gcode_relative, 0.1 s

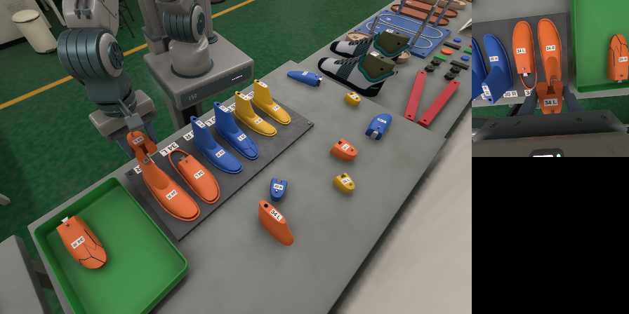R 424 -313 142, 0 0 -100, 15 -99 0, 49. Base. Camera 830 -324 563, -49 33 -81, 57 82 -1

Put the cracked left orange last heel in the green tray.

G91 G1 X3.2 Y-22.5 Z-4.3 A0.0 B0.0 C0.0 S39.0
